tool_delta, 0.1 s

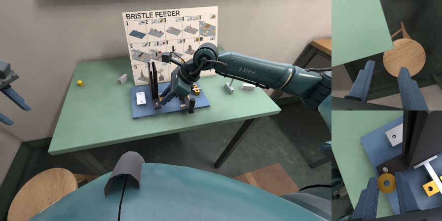R -7 380 377, -57 82 3, 6 0 100, 25. L -371 276 224, 0 100 0, -32 0 -95, 36. Base. Head -12 50. Camera 1257, 0 77 64, 100 0 0

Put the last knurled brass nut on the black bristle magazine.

R503500502500500500475 B500500500
